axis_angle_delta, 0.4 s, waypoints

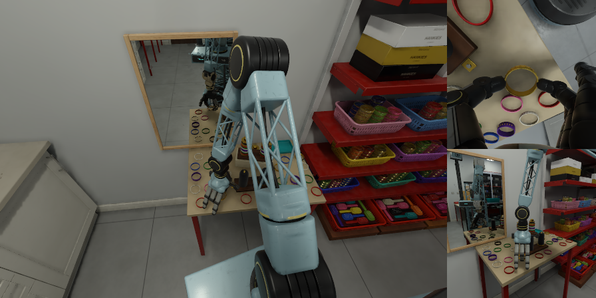R 549 -2 47, -1 1 -100, -58 81 1, 52, tips 0 -39 163, 30 99 175, 0 36 165, -30 99 175. Base. Camera 17 176 955, 66 -24 -71, -34 -94 0

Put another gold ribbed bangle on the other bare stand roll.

position: 1.2 -4.2 8.1; rotation: 0.70 0.68 -0.20 0.2; gripper: 3.7; thumb: 0.0 1.7 -0.5; index: 0.0 -0.1 0.1; middle: 0.0 -2.6 -1.0; ring: 0.0 -0.1 0.1
base: 0.0 0.0 0.0
